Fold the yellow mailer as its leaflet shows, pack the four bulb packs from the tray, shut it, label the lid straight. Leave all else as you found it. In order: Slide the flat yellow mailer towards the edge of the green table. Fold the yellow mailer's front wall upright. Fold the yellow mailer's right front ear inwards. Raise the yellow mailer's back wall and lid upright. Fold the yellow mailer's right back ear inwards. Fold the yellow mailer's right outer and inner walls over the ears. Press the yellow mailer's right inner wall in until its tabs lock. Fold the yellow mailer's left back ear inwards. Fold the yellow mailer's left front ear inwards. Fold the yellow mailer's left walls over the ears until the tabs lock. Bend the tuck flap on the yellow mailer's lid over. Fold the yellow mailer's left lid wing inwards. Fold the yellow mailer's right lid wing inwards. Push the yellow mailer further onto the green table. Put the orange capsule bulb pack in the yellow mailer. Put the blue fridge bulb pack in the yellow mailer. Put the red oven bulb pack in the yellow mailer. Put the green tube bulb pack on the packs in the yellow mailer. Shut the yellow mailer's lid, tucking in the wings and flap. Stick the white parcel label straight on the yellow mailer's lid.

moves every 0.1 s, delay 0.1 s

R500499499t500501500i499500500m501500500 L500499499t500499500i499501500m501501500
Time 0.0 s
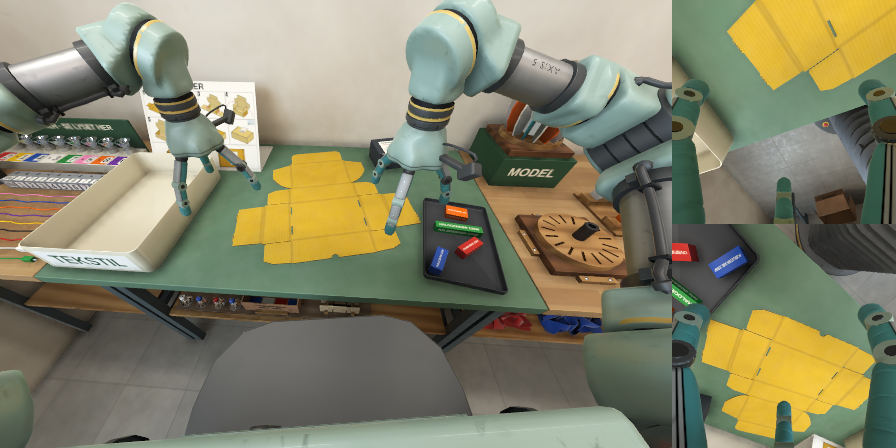C548 R531571332500600500400500495142t500418647i571541647m429541647e596532315 L434575348500600500600500505142t500582647i571459647m429459647e385528298

R501503510502498500500t500509500i492496500m508496500 L500503506502498500500t500491500i492505500m508505500
R503510528505494499500t500512500i490494500m510494500 L499509517505494499500t500488500i490506500m510506500
R505517546508490499500t500511500i491494500m509494500 L499515528508490499500t500489500i490505500m510505500
R506522557510488498500t500508499i491495499m509495499 L499519535510488498500t500492500i491505500m510505500
R507523560511488498500t500506500i491495500m509495500 L499520538511488498500t500494500i490505500m510505500
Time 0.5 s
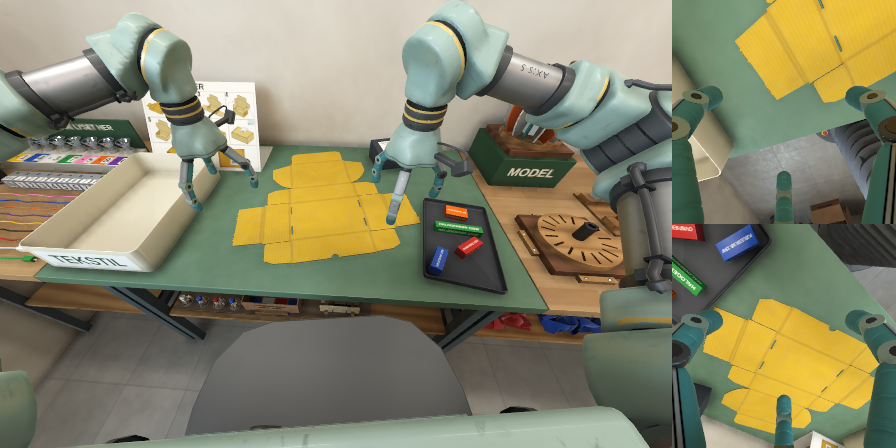C548 R531575341500600505401501488123t500431647i560535647m440535647e595532315 L434578353501600505599499511123t500569647i560465647m440465647e385530299

R507523561512488498500t500505500i492495500m508495500 L499520538511488498500t500495500i491505500m508505500
R507523560512488498500t500506500i496498500m504498500 L499520537512488499500t500495500i497502500m503502500
R507523560512487499500t500507500i497498500m503498500 L499520537512487499500t500493500i498502500m502502500
R507523560512487499500t500503501i490494500m510494500 L499520537512487499500t500497501i491506500m510506500
R507523560512487499500t500499500i499499500m501499500 L498521538511487498500t500501500i499501500m501501500
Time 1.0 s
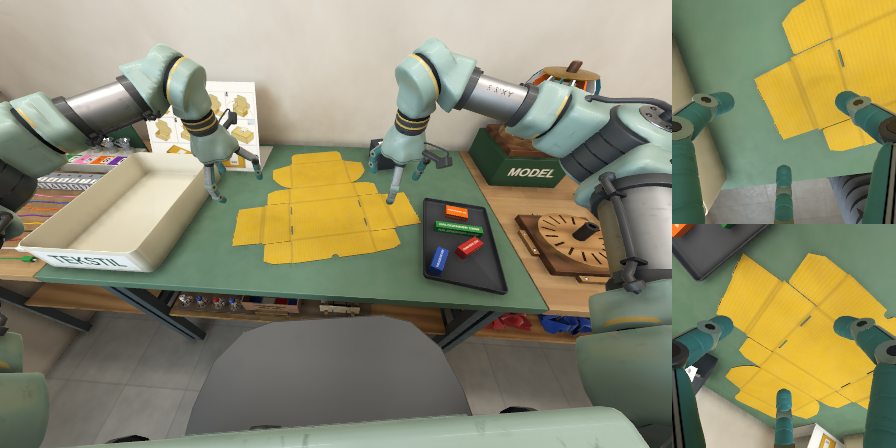C548 R534584365501598519404506473102t500441647i551529647m449529647e593537317 L433586369501598520596494527103t500560647i551471647m449470647e388537303

R507523561512488498500t500501500i497498500m503498500 L499521537511488498500t500499500i497502500m503502500
R507523561512488498500i504502500m496502500 L499520537511488498500t500498499i503498500m496498500
R507523561512488498500 L499520537512488499500
R507523560512488498500 L499520537511488499500
R507523560512487499500 L499521537511487499500
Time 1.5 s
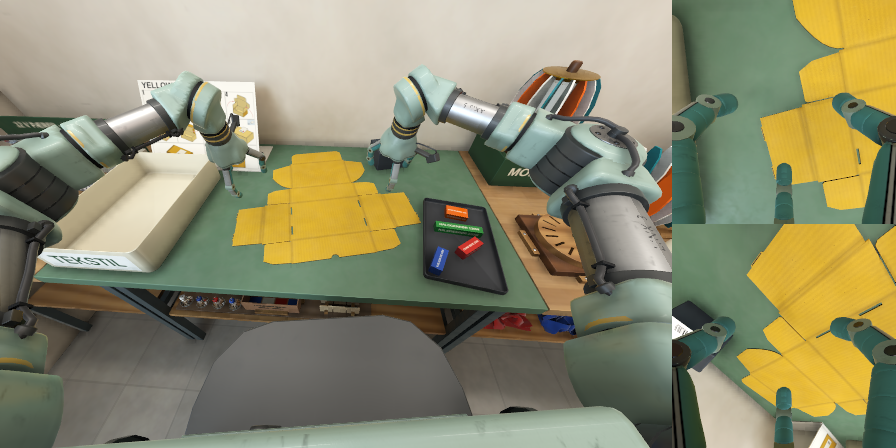C548 R537594390499594533410513458099t500442647i550528647m450528647e588544320 L433595384499594534590486542099t500558647i549472647m450472647e392545307

R507523560512487499500 L499520538511487498500
R507523560511487499500 L499521538512487498500
R506522561512488498500 L499520537512488498500
R505518549510490499500 L499516530510490499500
R503512530507494499500 L499510518
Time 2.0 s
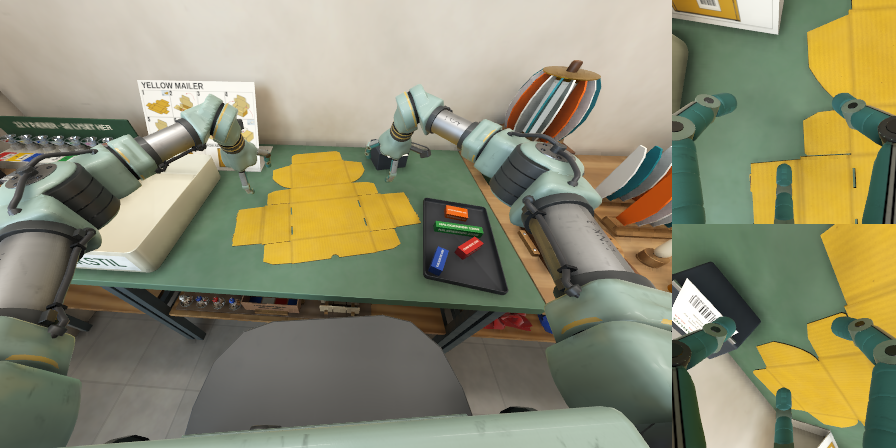C548 R539603414494589546419522446100t500442647i550529647m450529647e578553324 L432603400494589546581477554099t500558647i550472647m450471647e399553311

hold
R500500502
hold
hold
hold
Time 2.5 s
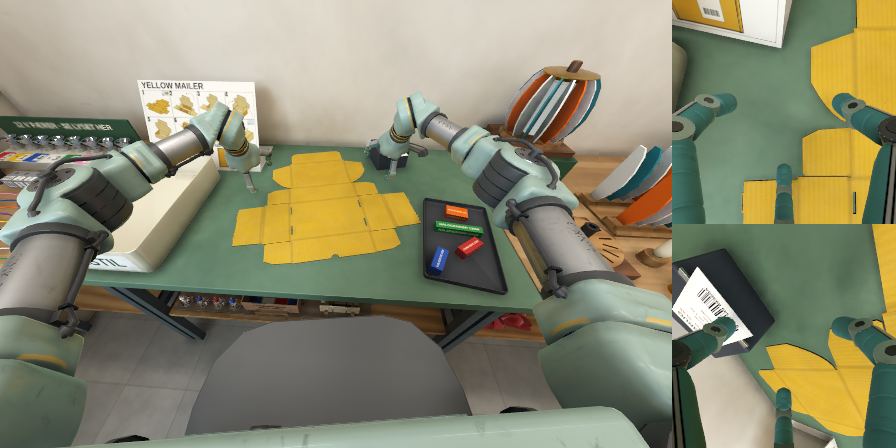C548 R540605420492587549421525444100t500442647i550529647m450529647e572556326 L432605403492587549579475556099t500558647i550472647m450471647e401556312

hold
hold
R500497497 L501497498
R500496496 L501496497
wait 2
R500498497
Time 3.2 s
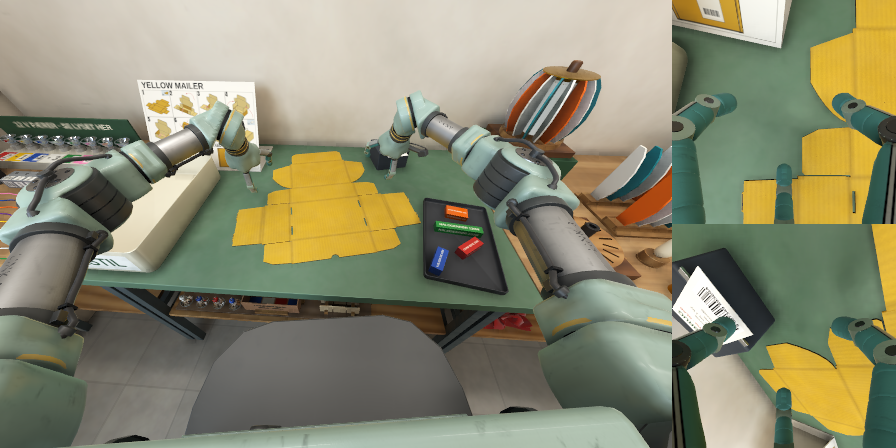C548 R540605420492587550421525444100t500442647i550529647m450529647e573556325 L432605403492587549579475556099t500558647i550472647m450471647e401556312

hold
hold
R499512494 L503512496
R497525491 L505525493
R495533487 L508533490e503526499
R494530485 L509530488
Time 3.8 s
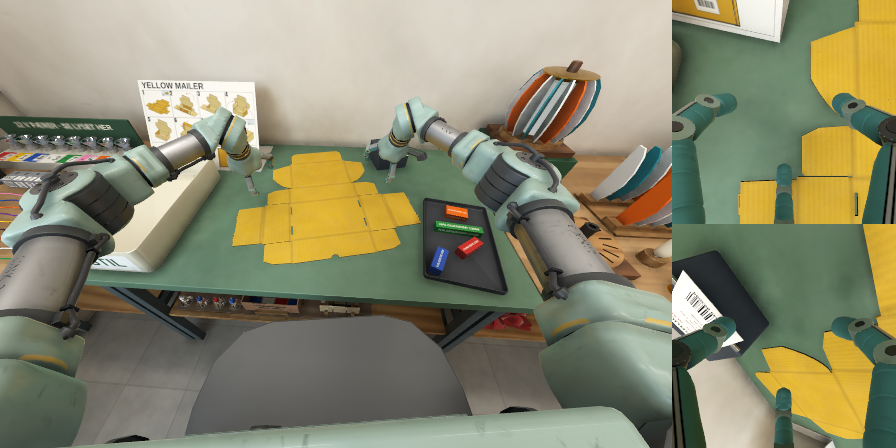C548 R539607419493587549421525444100t500442647i550529647m450529647e574557325 L432607403492587549579475556099t500558647i550472647m450471647e401557312

R494525482 L511520487
R494513482 L512512486
R495504485 L509504488
Ri502502500
Ri504504500
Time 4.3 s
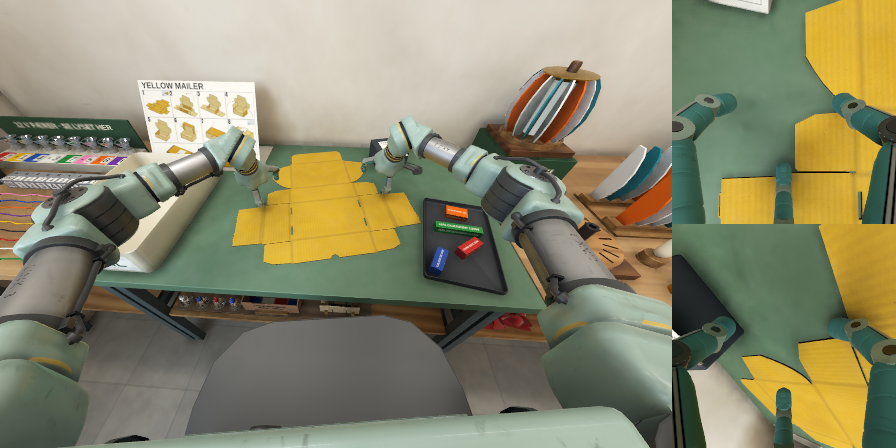C548 R537616413493586550421525444097t500442647i547526647m450529647e578563323 L437616398492587550579475556097t500558647i550472647m453472647e400563311

Lm495498500
Ri505505500 Lm495498499
Ri506506500 Lm494497499
Lm493497499 B497503499
Ri507507499 B490510495
Ri508508499 Lm492496500 B479521489
Ri511509499 Lm491495500 B469532484
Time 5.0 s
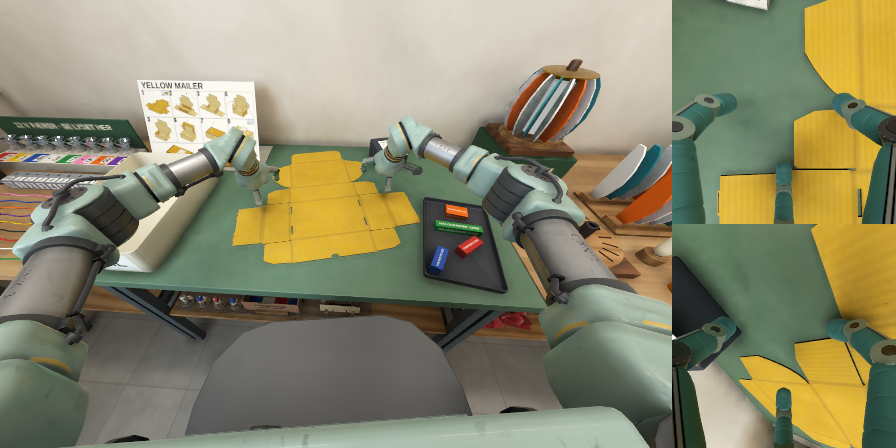C548 R536616412492587549421525444096t500442647i545525647m450529647e578562322 L436616397492587549579475556097t500558647i550472647m453473646e399563310

Ri513510500 Lm490494500 B461540481
Ri514510499 L496500495 B457544479
Ri512509499 Lm492494500 B457545479
B460541480
B467534484
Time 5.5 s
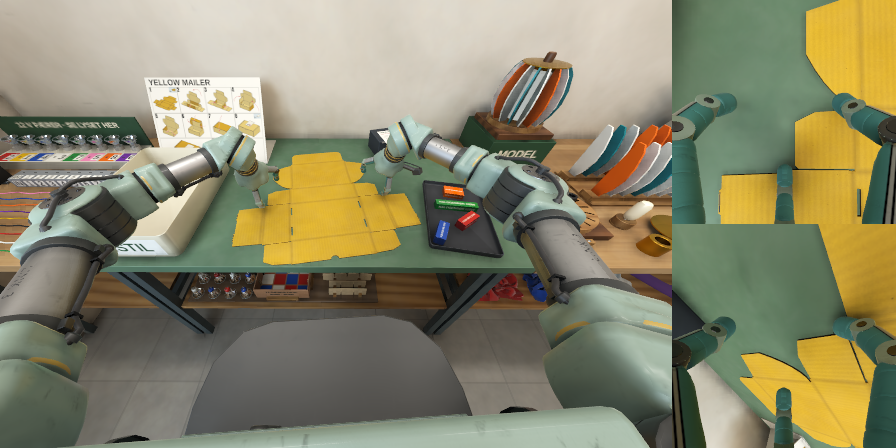C548 R537615413493586550421526444101t500442647i552530646m450529647e579563324 L437615398493586550579475556100t500558647i550472647m449472647e400564311

Ri507506499 B477524488
B488512494
Ri506505500
Lm494494499
Ri505504500
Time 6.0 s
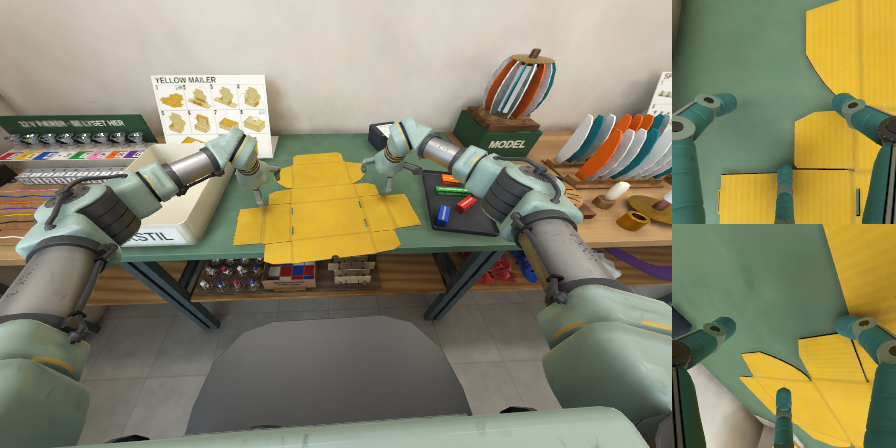C548 R537615414493587550421525444102t500442647i553531646m450529647e579563325 L438615399493587549579475556100t500558647i550472647m449471647e402564313

Ri505501500
Ri505500500
Ri504499500 Lm493499500
hold
Ri503500501 Lm494499500
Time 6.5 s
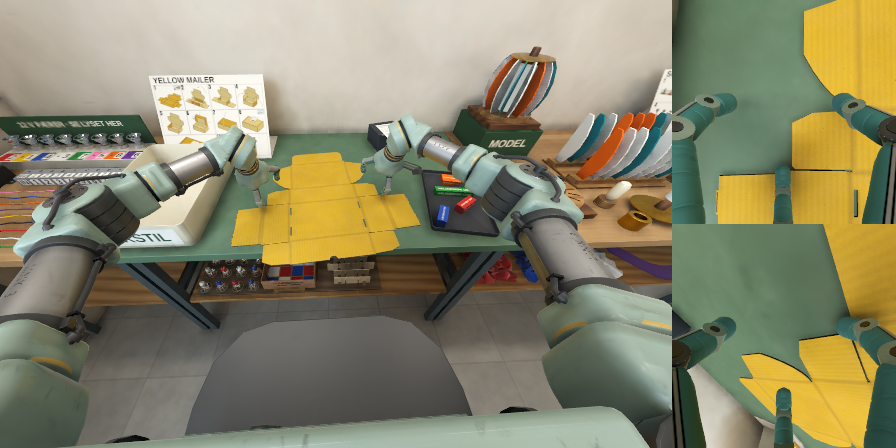C548 R536615413493587548421525444102t500442647i552532646m450529647e578562324 L437615398493587549579475556100t500558647i550472647m450469646e401563312

Ri503499501
hold
Ri503498501 Lm494499500
hold
Ri502498501 Lm494500500
R501499497500500500500 L501499497500500500500
R502499487500501500500 L502499491500501500500
R504499476500502500500i502498500 L503499482500502500500
R505499463501503500500 L504499473500503500500
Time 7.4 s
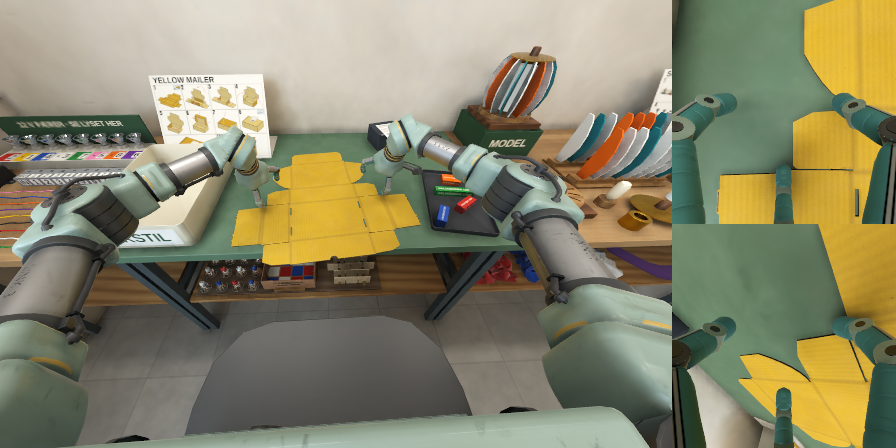C548 R536615412493587548421524444100t500442647i551529647m450529647e579562324 L437615398492587549579475556100t500558647i550472647m450470647e400563311

R506498454501503500500 L504499465500503500500
R506498449501504500500i503502500 L504499463500504500500
R506498451i503503500 L504500464
R506499457500503500500i502503499 L504500468500503500500m497498500
R505499466i501503499 L503500475500503500500
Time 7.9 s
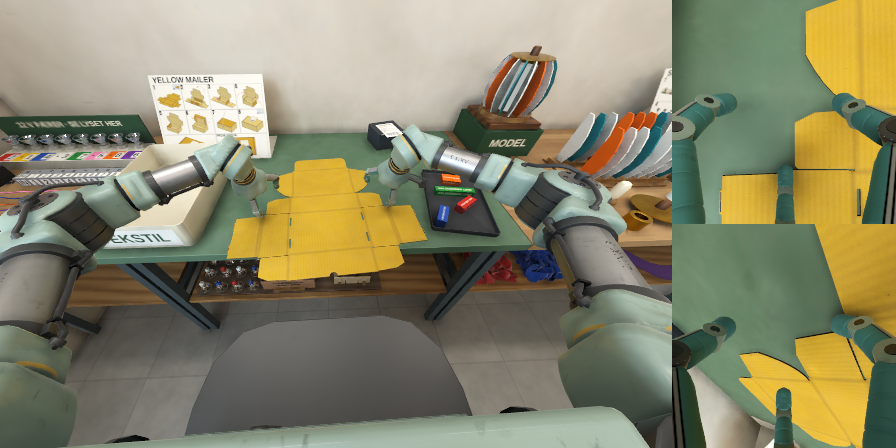C548 R538615396495587549418525448100t500442647i552527647m450529647e592562318 L438615386495587549582475552101t500558647i550472647m447472647e392563306

R503498479499502500500i500503499 L502498484500502500500m498497500
R502493490500501500500 L499495494
R504483497502499500500 L496487503
R507475496505493501500i499500500 L496482507499501500500m499498499
R509476483510482503500 L507482504496501500500m502501500
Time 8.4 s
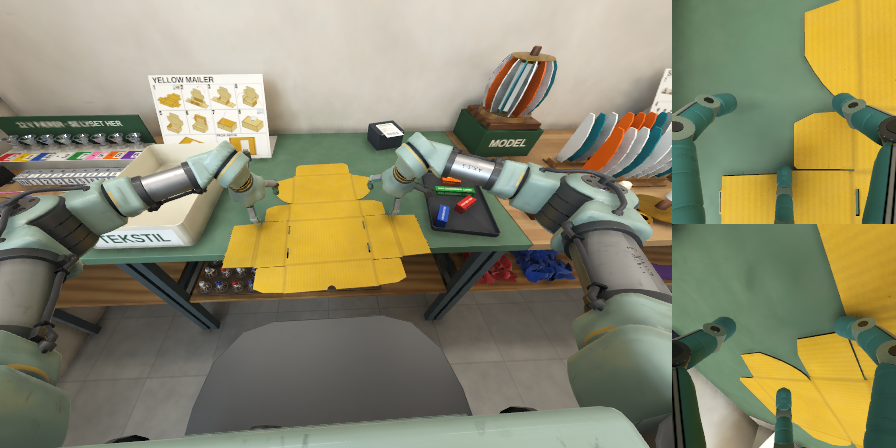C548 R540614387496587549417525449101t500442647i552530646m450529647e598561315 L439615380496587549583475550102t500558647i550472647m446470647e389562304

R509482467514471504500 L522487498492501499500m503502500
R508489454518462505500i499499501 L537493492488500499500m503502500
R507491448520457505500 L545497488486500499500
R505492446521455506500e555509439 L549500486485500499500
R504493446521455506500i500499500 L549501486485500499500
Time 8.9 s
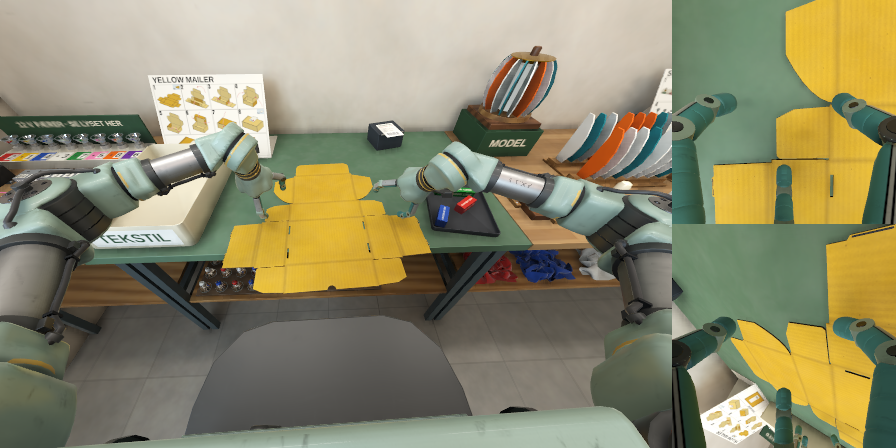C548 R542607377472576558439533428100t500442647i551530647m450529647e616563301 L447610379497592540583480552100t500558647i550472647m449471646e396558309

R503494449519457506500 L545501487486500499500
R503494454518461505500 L542500488487500499500
R503494459516465505500 L538501488488500499500
R502494464515468505500 L535501489489500499500
R502495466514470505500 L532501490490500499500
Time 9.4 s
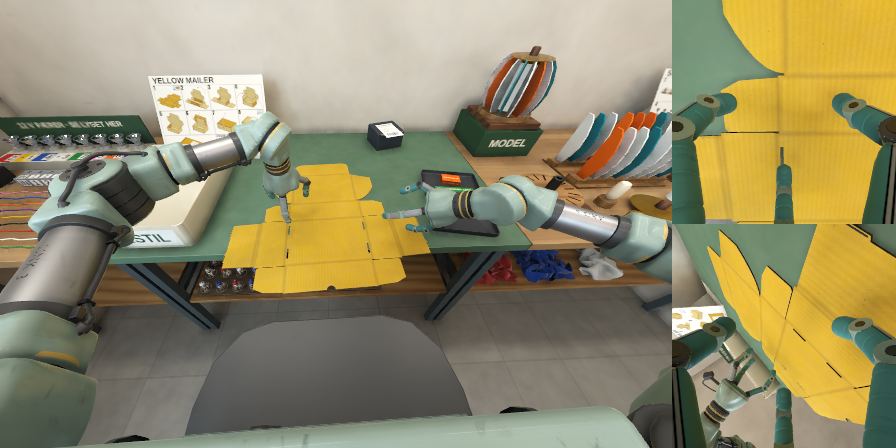C548 R542605357436559549482550415100t500442647i550529647m450529647e631563280 L464611374498598522583489555100t500558647i550472647m449471646e410555317

R501495467515470505500 L532500490490500499500
R500495464516469505500e505518482 L534500489490500499500
R498494460517467505500e503521484 L536502489489500499500
R492495452519468507500 L533509489490500499500
R485497444522471509500 L527518491492500499500
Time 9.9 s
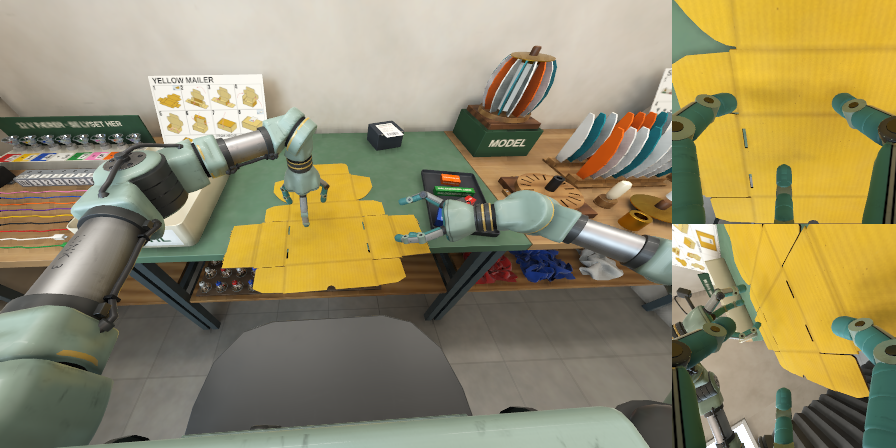C548 R542604343417547529511566426100t500442647i550529647m450529647e634566271 L478612370499600508583497556100t500558647i550472647m449471646e423554321

R473501436524478512500 L517518493495500499500
R464505431524484515500 L508512496
R458507428524489517500
R456509428524491517500
R456514432522493517500
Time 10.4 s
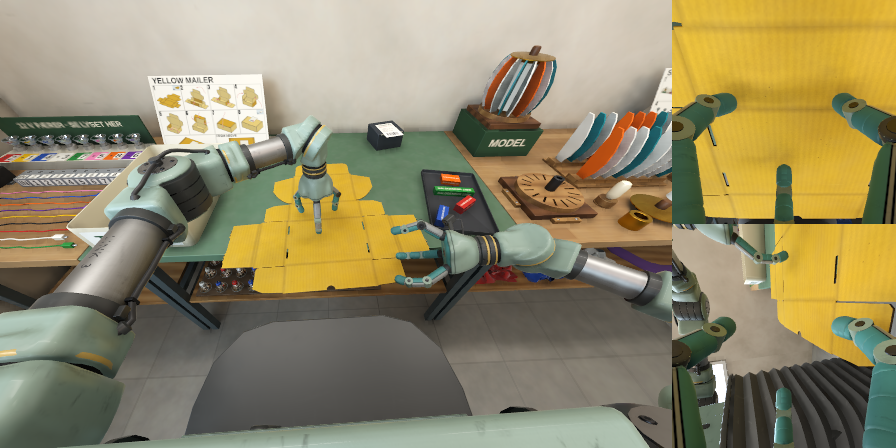C548 R534604322406530514519585451100t500442647i550529647m450529647e636573261 L485618368500600500583500556100t500558647i550472647m449471646e431557322

R458521440520494515500
R463538457514496511500
R469552476509498507500
R479547490
R487530496502499501500
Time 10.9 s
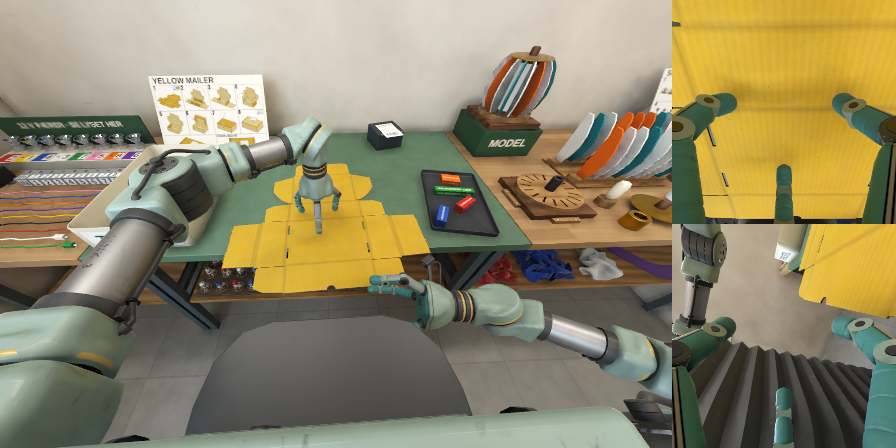C548 R517614299401506511503597477100t500442647i550529647m450529647e631593253 L485618368500600500583500556100t500558647i550472647m449471646e431557322

hold
hold
hold
hold
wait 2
R499499500 L498499499
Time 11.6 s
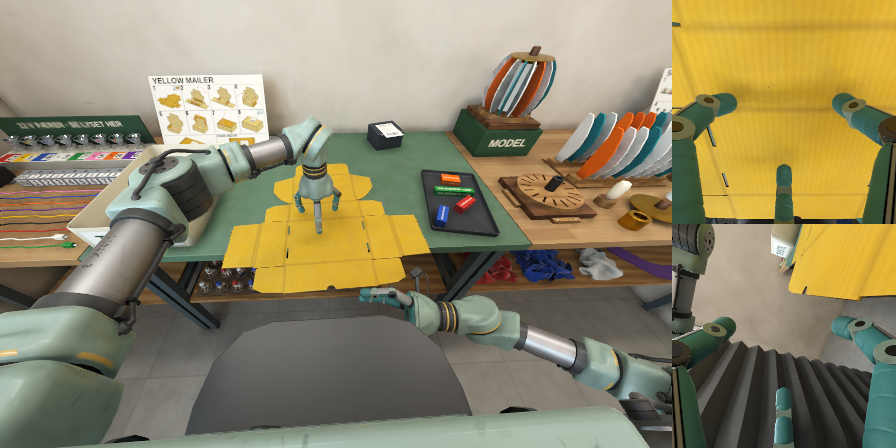C548 R514622298401505510503598479100t500442647i550529647m450529647e627600252 L485618368500600500583500556100t500558647i550472647m449471646e431557322

hold
hold
R499499500
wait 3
R497503512506500499500 L499503499
R494506523513499498500 L499507499
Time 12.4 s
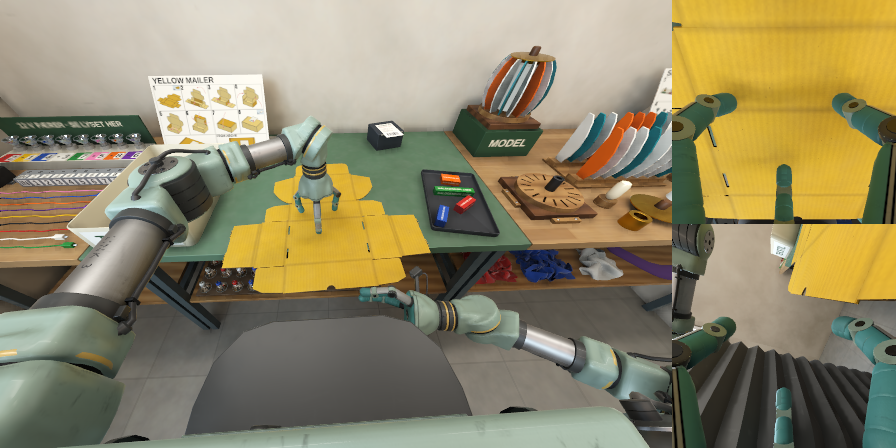C548 R514622298401505510503598479100t500442647i550529647m450529647e627600252 L485618368500600500583500556100t500558647i550472647m450471646e431557322

R493507525522498497500 L499511499
R494503517529497497500e490511512 L500513500
R497496505534496496500 L500513500
R499488497535495495500 L500513499
R501480498529494493500 L500513499
